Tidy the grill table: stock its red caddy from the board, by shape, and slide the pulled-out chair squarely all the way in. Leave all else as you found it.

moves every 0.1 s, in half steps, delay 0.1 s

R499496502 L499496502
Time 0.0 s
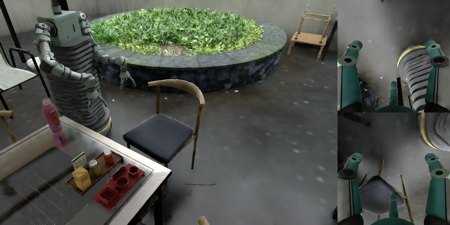C536 R350750625500600500532500595142t500418647i571541647m429541647e296651604 L396750713500600500468500405142t500582647i571459647m429459647e336692750

Le511498509
Le522498523
Le533498538
Le539494547
L499498502e543490552
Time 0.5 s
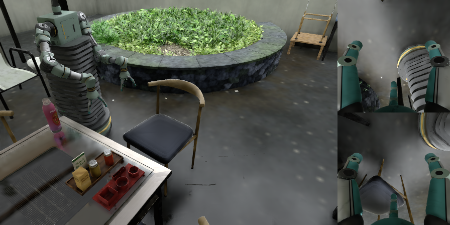C536 R350750625500600500532500595142t500418647i571541647m429541647e296651604 L396750713500600500468500405142t500582647i571459647m429459647e338692752

Le545488551
Le549484550
Le550480547
Le552474547
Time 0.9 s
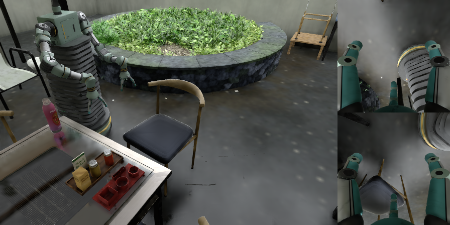C536 R350750625500600500532500595142t500418647i571541647m429541647e296651604 L396750713500600500468501405142t500582647i571459647m429459647e345691762

Le553470542
Le552466541
Le553462536
Le552458532
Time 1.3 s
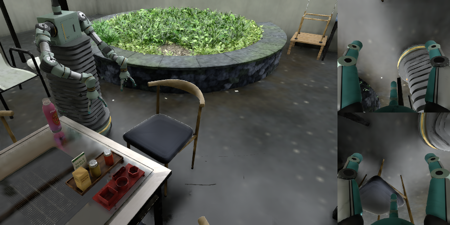C536 R350750625500600500532500595142t500418647i571541647m429541647e296651603 L396750713500600500468501405142t500582647i571459647m429459647e351688767

R496492501500502500500t500508500i493496500m507496500 L497496511498502501500t500492500i493504500m507504500e542466535
R491480499500508500500t500512500i490494500m510494500 L497496524495506497500t500488500i489506500m511506500e527480546
R485466498500514500500t500511500i491495500m509495500 L496494541491514497500t500489500i490506500m510506500
R476450497500522500500t500504500i501500500m499500500 L495490558486520494500t500492500i491505500m509505500
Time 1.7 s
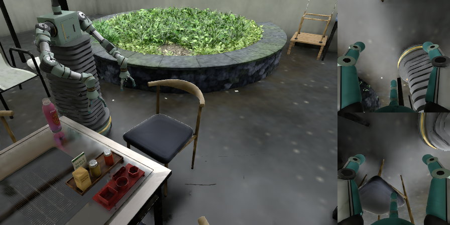C536 R349749625500600500533500595132t500426647i564537647m436537647e295650603 L396750713501600500468500405133t500574647i564463647m436463647e358683773

R470436497500528500500t500503502i493496502m507496502 L493484573481528493500t500494500i490506500m510506500
R463422495500534500500t500497500i498499500m502499500 L495476585478536490500t500495500i490506500m510506500
R458412492500538500500t500500499i498499499m502499499 L498466589478542488500t500494500i491505500m509505500
R455404491500542500500t500502498i500500498m500500498 L500456588479544487500t500493500i490506500m510506500
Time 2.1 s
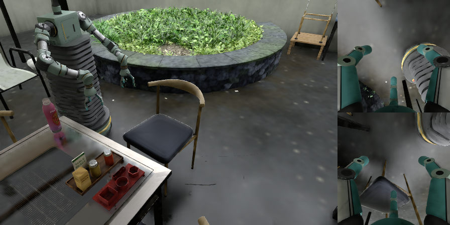C536 R345740624500600500546500589121t500430648i558534648m442534648e289643598 L396748724504599490454493412105t500564647i551471647m449471647e356684793

R453400491500544500500t500504500i496498500m504498500 L502444583481546487500t500492500i490506500m510506500
R453398489500544500500t500514501i482490501m518490501 L502434577485548486500t500492500i490506500m510506500
R451398490500546500500t500503501i495497501m505497501 L505424572488550487500t500491500i496502500m504502500
R451398490500546500500t500497499i505503499m495503499 L503414566492550486500t500491500i497502500m503502500
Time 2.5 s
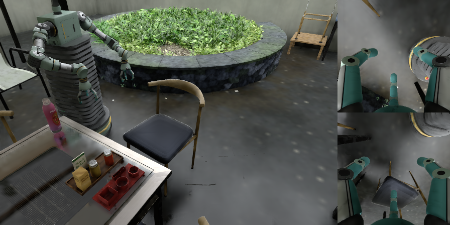C536 R338726622500600500565500576101t500439648i549529648m451529648e280635594 L397740736507598479434489426081t500554647i539477647m461477647e355681810

R449396490501546502500 L504402560493550485500t500492500
R450396492501546502500 L499394552496550487500t500499499i495503499m505503499
R449396490501546502500 L496386547500552487500t500492498i487508497m513508497
R451398490500546500500 L491380545503552489500t500498500i497501500m503501500
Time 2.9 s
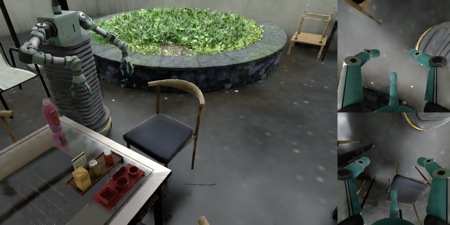C536 R332712621500600500579500561116t500433646i557533647m443533647e272629591 L397728743508596474418492443072t500546647i537479647m463479647e356675819

R451398490500546500500 L484376543507552488500t500498501i504498501m496498501
R451398490500546500500 L474374539511550488500i507496501m493496501
R451398492501546502500 L463372536516550491500e534420529
R451398492501546502500 L452372535519548494500
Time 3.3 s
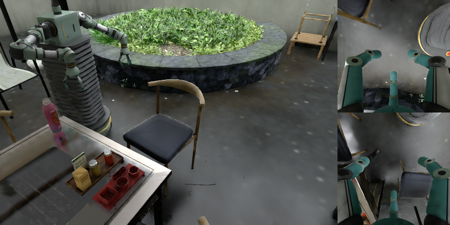C536 R325697619501600500591499540118t500433646i558533647m442533647e262622590 L396711750508596474406499467068t500544647i536480647m464480647e360664827

R451398492501544502500 L440376535522548497500
R453400489500544500500 L426384537525546499500
R455406491498542501500 L415394538528542502500
R458414492498538501500 L409408538528538504500
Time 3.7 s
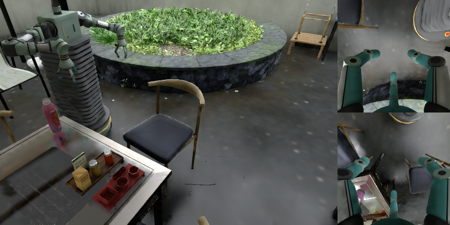C536 R317681617500600500599499515118t500433646i558533647m442533647e251617590 L386690756505599484400504494070t500544647i537479646m463479647e367647831

R465426494498532501500 L414426534527532506500
R471440494500526500500 L428444530523524506500
R480456496500520500500 L444462523516516505500
R487470498 L463476515510510505500
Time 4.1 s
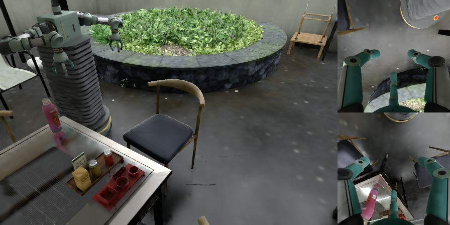C536 R312671616500600500600500500118t500433646i558533647m442533647e247616591 L375680760502600495401503510070t500544647i537479646m463479647e370637832

R492482500 Le505492494
hold
hold
hold
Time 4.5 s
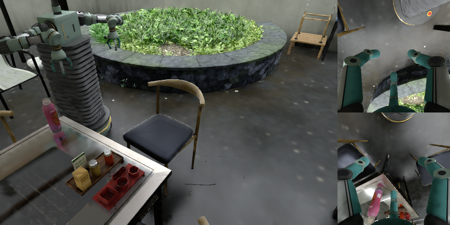C536 R311668616500600500600500495118t500433646i558533647m442533647e245615591 L371677762500600500401500514070t500544647i537479646m463479647e371633831

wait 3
R497496503 L497496503
R497494503
hold
L497496503
hold
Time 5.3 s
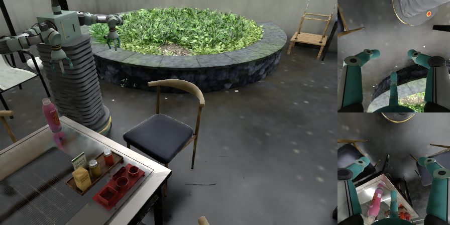C536 R311667616500600500600500495118t500433646i558533647m442533647e245615591 L371677762500600500401500514070t500544647i537479646m463479647e371633831

hold
B501501500
B504503500
B508506499
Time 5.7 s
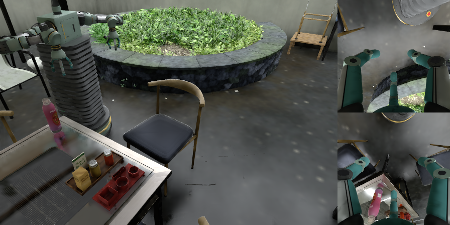C536 R311667616501600500600499495118t500433646i558533647m442533647e246615591 L371677763500600500401500514070t500544647i537479646m463479647e371633831

B514509498
B519512498
B523515497
B527519497
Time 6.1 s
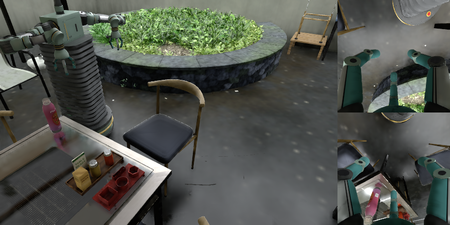C536 R318667618500600500600500494118t500433646i558533647m442533647e253615593 L379677764500600500401500515070t500544647i537479646m463479647e380633833

B532522496
B536524496
B540526495
B544529495
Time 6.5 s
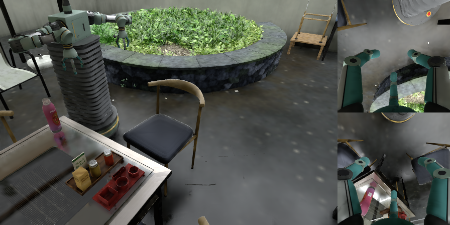C536 R333667622500600500600500493118t500433646i558533647m442533647e267615598 L395677767500600500401500516070t500544647i537479646m463479647e397633836

B548532495
B551534495
B554536494
R499496504 B557538493
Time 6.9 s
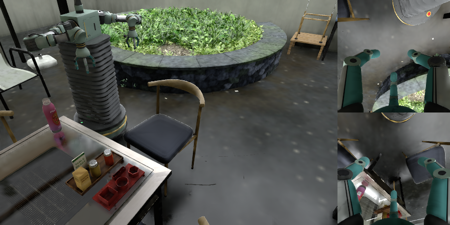C536 R355667627500600500600500491118t500433646i558533647m442533647e289615604 L419677772500600500402500518070t500544647i537479646m463479647e422633840

B559540493
B561541493
B563542493
B565543493
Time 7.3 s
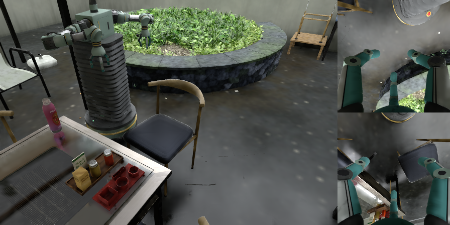C536 R381667633500600500599500489118t500433646i558533647m442533647e314615612 L448677776500600500402500519070t500544647i537479646m463479647e452633845

B566544493
B567545492
B567545492
B567545492
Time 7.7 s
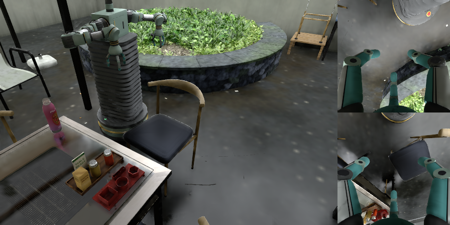C536 R406667638500600500599500487118t500433646i558533647m442533647e336615617 L476677780500600500402500521070t500544647i537479646m463479647e477633848

B567545493
B567544492
B566544492
B564543493
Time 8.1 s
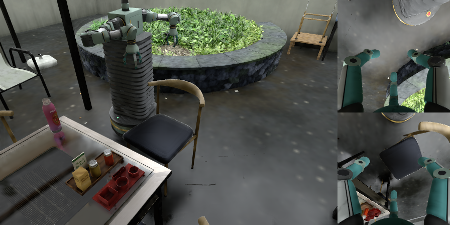C536 R439667645500600500599500485118t500433646i558533647m442533647e371615626 L512677785500600500403500524070t500544647i537479646m463479647e519633853

B562542493
B561540493
B559539493
B556537494
